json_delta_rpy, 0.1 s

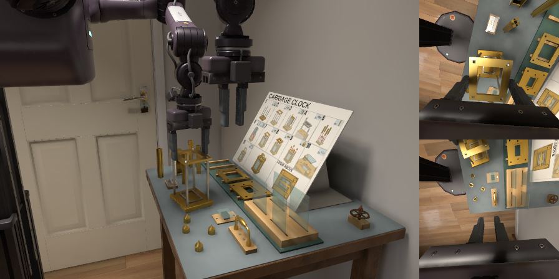R 393 -206 283, 0 1 -100, 100 0 0, 20. L 359 2 151, 0 1 -100, 97 23 0, 82. Base. Camera 168 -739 411, 30 91 -28, 95 -32 0

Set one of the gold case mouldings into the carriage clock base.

{"left": {"position": {"x": 0.4, "y": -0.4, "z": -17.3}, "grip": 0.65}}
